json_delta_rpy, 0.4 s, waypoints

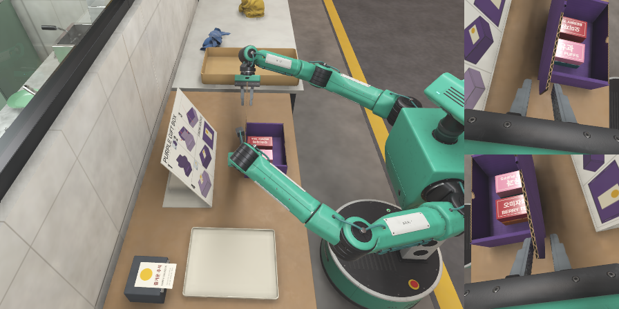R 740 -305 941, 0 62 -78, 100 -1 -1, 26. L 740 53 952, 0 -63 -78, -100 -2 1, 31. Base. Camera 737 811 1801, 4 -68 -73, -100 -5 -1

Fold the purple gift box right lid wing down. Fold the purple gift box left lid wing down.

{"right": {"position": {"x": -0.3, "y": 8.3, "z": -10.3}, "rotation": {"roll": 0.1, "pitch": 0.0, "yaw": 0.0}}, "left": {"position": {"x": -1.3, "y": -17.9, "z": -21.8}, "rotation": {"roll": -0.1, "pitch": -0.1, "yaw": -0.3}, "grip": 0.23}, "base": {"forward": -0.2, "left": 0.1, "turn_left": 0.0}}
